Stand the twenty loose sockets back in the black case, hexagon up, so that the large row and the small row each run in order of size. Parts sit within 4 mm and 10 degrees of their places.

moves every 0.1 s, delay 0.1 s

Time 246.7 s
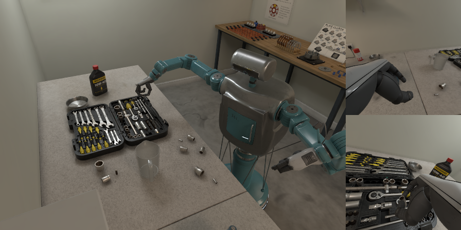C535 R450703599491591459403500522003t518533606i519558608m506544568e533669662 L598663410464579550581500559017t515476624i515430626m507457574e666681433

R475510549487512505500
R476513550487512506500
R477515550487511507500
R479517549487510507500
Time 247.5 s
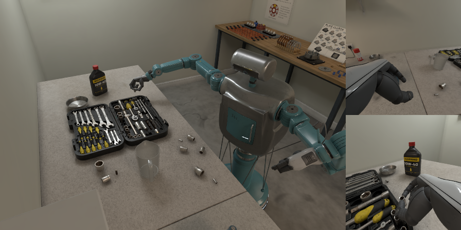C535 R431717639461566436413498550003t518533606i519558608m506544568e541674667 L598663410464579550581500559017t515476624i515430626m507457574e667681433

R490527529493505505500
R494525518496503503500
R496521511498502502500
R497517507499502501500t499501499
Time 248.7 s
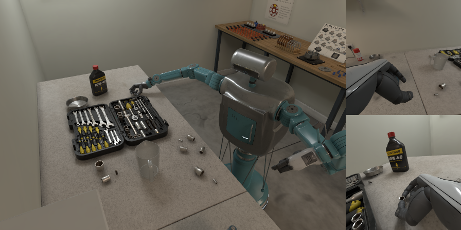C535 R427733650453558434418498557003t517533606i519558608m506544568e539690664 L598663410464579550581500559017t515476624i515430626m507457574e666681433

hold
Ri500498499
Rt499500500i500499500
Rt500499500i500501500
Rt500498500i500502500
Rt500497500i500503500
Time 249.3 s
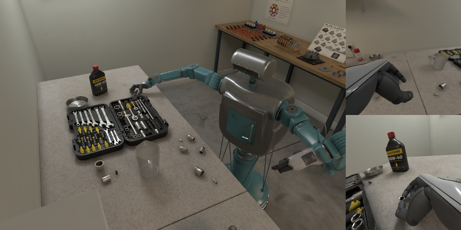C535 R427733650453558434418498557004t517532606i518559609m506544568e539690664 L598663410464579550581500559017t515476624i515430626m507457574e667681433

Rt500496500i500503500
Rt500493500i499508499m500500502
Rt500496500m500500504
Rm500500505
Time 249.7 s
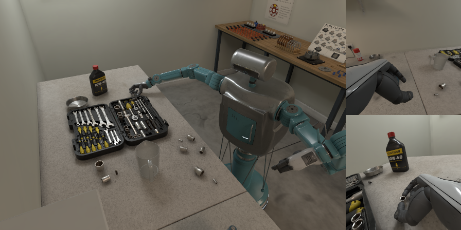C535 R427733650453558434418498557013t517527606i518565608m506543569e539690664 L598663410464579550581500559017t515476624i515430626m507457574e667681433

hold
hold
Rm500500501
R500500500501499500500m500500501
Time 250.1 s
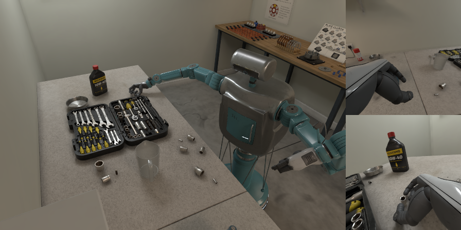C535 R427733650453558434418498557015t517526606i517568608m506543573e539690664 L598663410464579550581500559017t515476624i515430626m507457574e667681433

R500500500504498499500
R500500500508497497500
R500499499512496495500
R500499499514495494500
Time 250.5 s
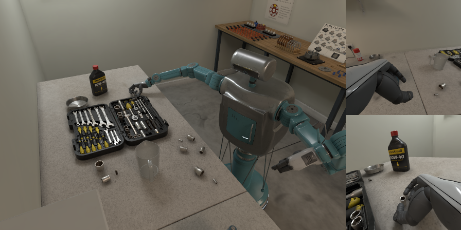C535 R427733650458567439415495553015t517526606i517568608m506543574e538685664 L598663410464579550581500559017t515476624i515430626m507457574e667681433

R499500499515494494500
R499500500516494494500
R500500500516494494500
R500499499516493494500
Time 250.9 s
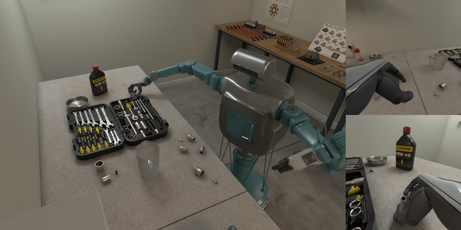C535 R427734651469582452410491544015t517526606i517568608m506543574e534679663 L598663410464579550581500559017t515476624i515430626m507457574e667681433

R500499499516493494500
R500500500516494493500
R500500499516494493500
R499499499516494494500
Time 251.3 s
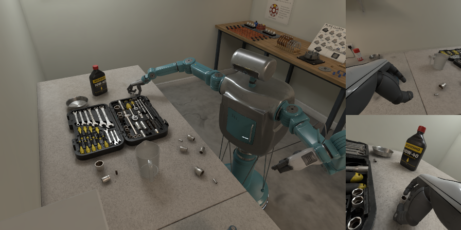C535 R427734651481594471406491533015t517526606i517568608m506543574e531677661 L598663410464579550581500559017t515476624i515430626m507457574e667681433

R500499500516494494500
R500499499516494494500
R500500499517494494500
R500500499516493494500
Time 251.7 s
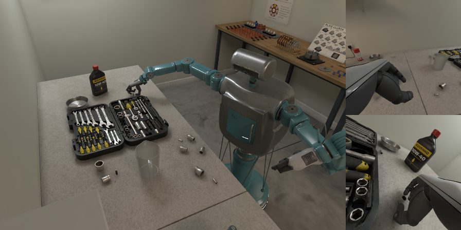C535 R428734652490599493403492522015t517526606i517568608m506543574e527676658 L598663410464579550581500559017t515476624i515430626m507457574e666681433

R500500499516493494500
R500500499516494494500
R500500499515495494500
R499499499513495495500
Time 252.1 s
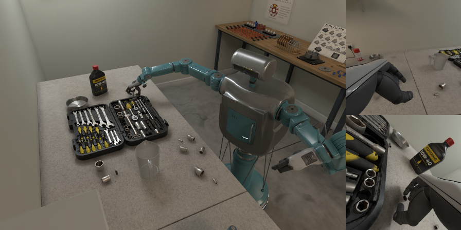C535 R428733652498599515401497512015t517526606i517568608m506543574e524676655 L598663410464579550581500559017t515476624i515430626m507457574e666681433

R500500500510496496500
R500500500507497497500
hold
hold
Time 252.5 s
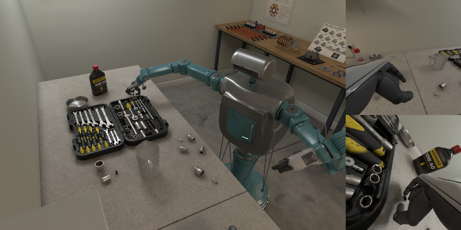C535 R428733652502597525400500507015t517526606i517568608m506543574e522676654 L598663410464579550581500559017t515476624i515430626m507457574e667681433

hold
R498501501500501500500
R497501501t501503500i500497500
Rt501505500i500495500
R499500500
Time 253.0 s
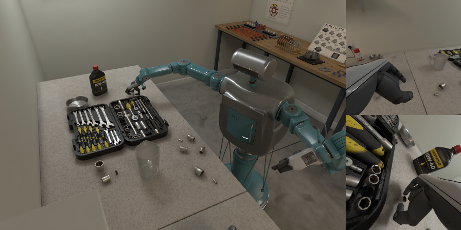C535 R427734653502597526400500508014t517527606i517567608m506543574e521677653 L598663410464579550581500559017t515476624i515430626m507457574e666681433

Ri500495500
Ri501495500
Rt500501500i501495500
Rt500502500i501495500
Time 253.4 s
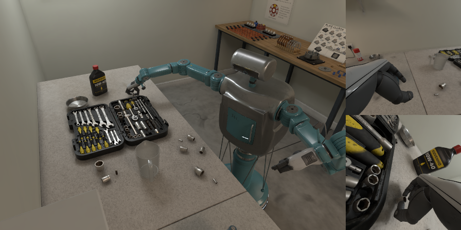C535 R427734653502597525400500508007t518531606i518561608m506543574e521677653 L598663410464579550581500559017t515476624i515430626m507457574e666681433

Rt500503500i501495500
Rt499500500i500499500
Rt500501499i500498499m500500499
Rt500503498i500497498m500500497
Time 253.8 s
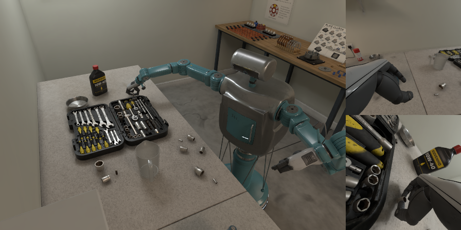C535 R427733653502597525400500508005t517531607i519559609m506543574e521677653 L598663410464579550581500559017t515476624i515430626m507457574e667681433

Rt501503498
Rt501504499i501496498m500500497
Rm500500497
Rt500503499m500500497
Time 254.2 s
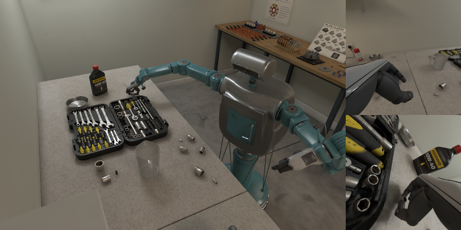C535 R427734653502597525400500508003t518533606i519558608m506544571e521677653 L598663410464579550581500559017t515476624i515430626m507457574e666681433

Rm500500497
R500499500
R500498500m500500497
R500496500
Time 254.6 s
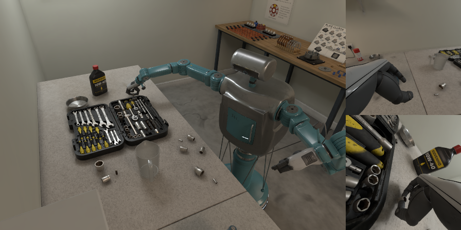C535 R427733653502597525400500508003t518533606i519558608m506544568e521677653 L598663410464579550581500559017t515476624i515430626m507457574e666681433

R501494499
R501492499501499500500m500501498
R500489499
R501485497501498500500
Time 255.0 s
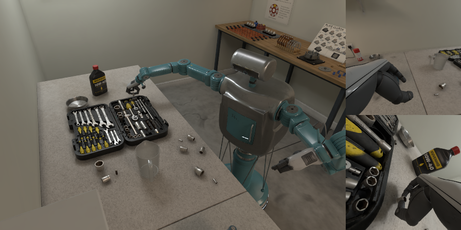C535 R427731653502596526400500507003t518533606i519558608m506544565e521676653 L598663410464579550581500559017t515476624i515430626m507457574e666681433

R503480494502496500500
R506478489504492500500
R510480482506487501500
R512484477507485502500
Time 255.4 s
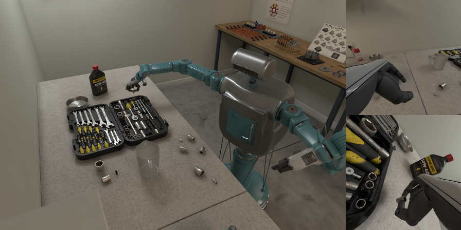C535 R429722649499595530400499499003t518533606i519558608m506545564e524675656 L598663410464579550581500559017t515476624i515430626m507457574e667681433

R514488476507484502500e512501510
R513492477507484502500
R513494477507484503500
R512496479506485503500
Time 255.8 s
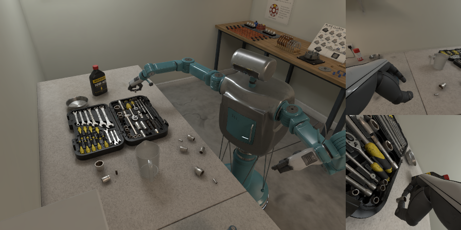C535 R434717640487591539403497476003t518533606i519558608m506545564e529675660 L598663410464579550581500559017t515476624i515430626m507457574e666681433

R510500483505488502500
R507505487503491502500
R505510491502493502500
R504511494502495501500
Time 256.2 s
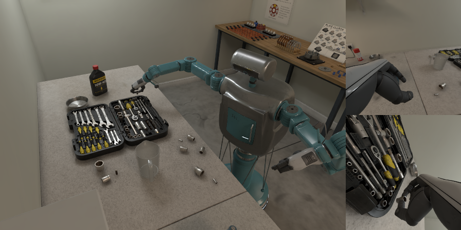C535 R438718633477588542409495460003t518533606i519558608m506545564e532675662 L598663410464579550581500559017t515476624i515430626m507457574e666681433

R503511495501496500500
R501508497
R501504499
hold
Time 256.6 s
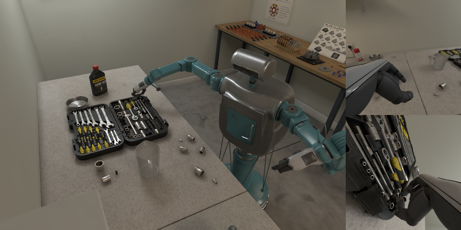C535 R439722631474587542411495455003t518533606i519558608m506545564e533675662 L598663410464579550581500559017t515476624i515430626m507457574e666681433

hold
hold
R499502501500500501500
R499505501
R499507501
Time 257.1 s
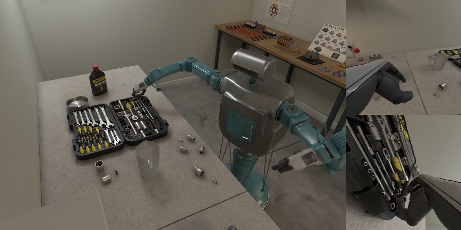C535 R439722632474587542411494455003t518533606i519558608m506545564e533675662 L598663410464579550581500559017t515476624i515430626m507457574e666681433

R499507501
R499505501
R500503501
R500502500
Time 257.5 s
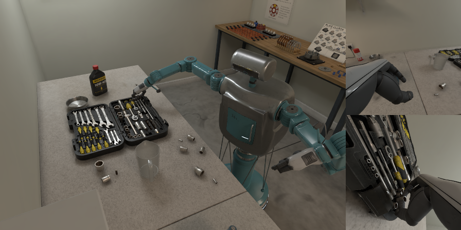C535 R438725632474587542411494455003t518533606i519558608m506545564e533675662 L598663410464579550581500559017t515476624i515430626m507457574e666681433

R500502499
hold
R501501499499500500500
R501501499497500499500
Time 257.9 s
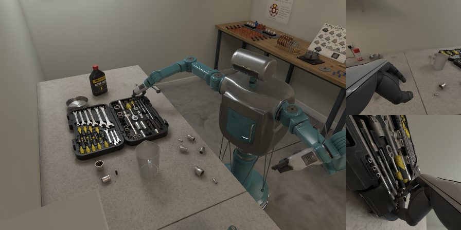C535 R438726632474587542411494455003t518533606i519558608m506545564e532675662 L598663410464579550581500559017t515476624i515430626m507457574e666681433

R500501500495500498500
R499500502491500496500
R499500503488500494500
R499500503488500495500
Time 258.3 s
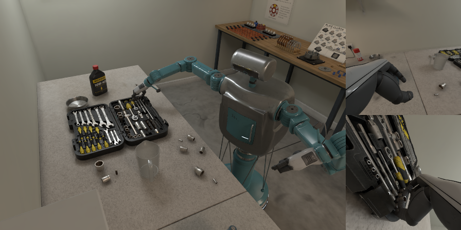C535 R438726632478592533410494456003t518533606i519558608m506545564e533675662 L598663410464579550581500559017t515476624i515430626m507457574e666681433

R499501502490500496500
R499500502493500497500
R499500501496500498500
hold
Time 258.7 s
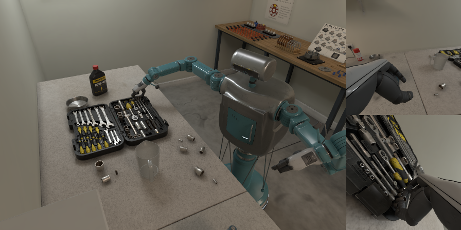C535 R438727632483596521410494457003t518533606i519558608m506545564e533675662 L598663410464579550581500559017t515476624i515430626m507457574e666681433

hold
R500500501
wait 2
Rt500501499i500498499
Rt501500500i500499500
Rt500499500i500501500
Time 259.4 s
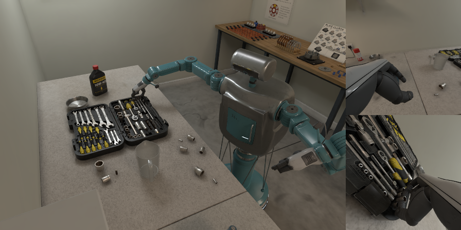C535 R438727632484597520410494457003t518533606i519559608m506545564e533675662 L598663410464579550581500559017t515476624i515430626m507457574e666681433

Rt500498500i500502500
Rt499497500
Ri500502499
Rt500498500i500502500m500500501
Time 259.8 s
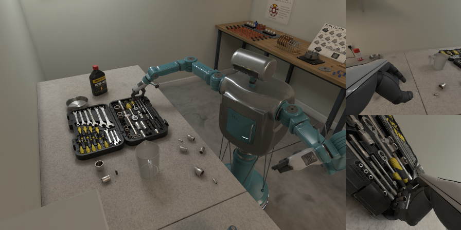C535 R438727632484596521410494457007t518531606i519561608m506545564e533675662 L598663410464579550581500559017t515476624i515430626m507457574e666681433

Rt500501500i499502500m500499505
Rt500501500m500499507
Rm500499507
Rm500500505
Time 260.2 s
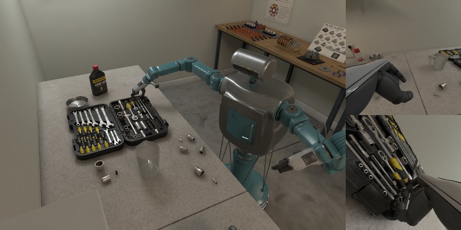C535 R438727632484596521410494457007t518531607i518563608m506543569e533675662 L598663410464579550581500559017t515476624i515430626m507457574e666681433

Rm500500502
Rm500500502
R500498500
R500491500
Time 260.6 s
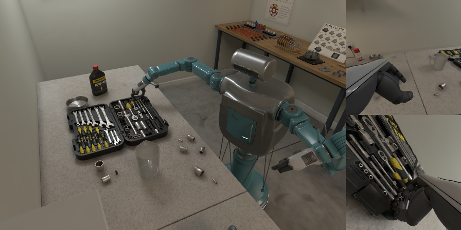C535 R438726632484596521410494457007t518531607i518563608m506543573e533675662 L598663410464579550581500559017t515476624i515430626m507457574e666681433

R500482500e499504500
R500477500
R500477500
R500486500
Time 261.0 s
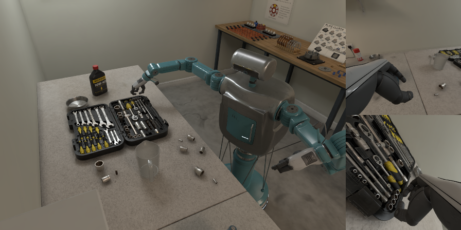C535 R438718632484597520410494457007t518531607i518563608m506543574e533675662 L598663410464579550581500559017t515476624i515430626m507457574e667681433

R500494500
hold
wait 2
Rt500499501i500501502
Rt500493509i498510511
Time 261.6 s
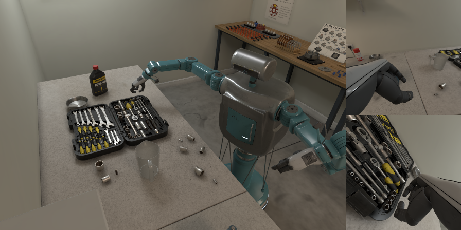C535 R438716632484596521410494457008t518531607i518563609m506543574e533675662 L598663410464579550581500559017t515476624i515430626m507457574e667681433

Rt501479517i497525517
Rt499465516i498535513
Rt500465508i500529505
Rt498477501i501518499
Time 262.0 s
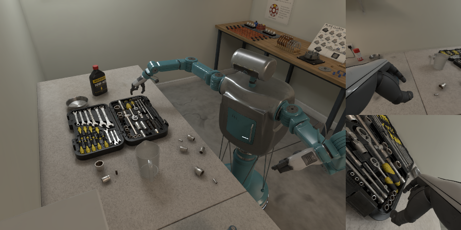C535 R438716632484596521410494457056t517499625i515597625m506543574e533675662 L598663410464579550581500559017t515476624i515430626m507457574e667681433

Rt498489498i501509498
Ri500504499
hold
Rt499499500
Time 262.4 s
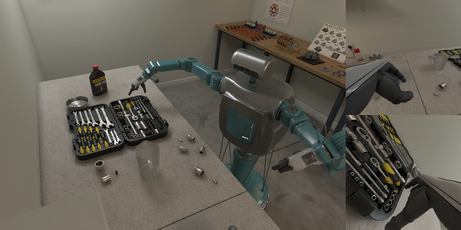C535 R438716632484596521410494457071t516489623i516606624m506543574e533675662 L598663410464579550581500559017t515476624i515430626m507457574e667681433

hold
hold
hold
hold
R498497491501497500500
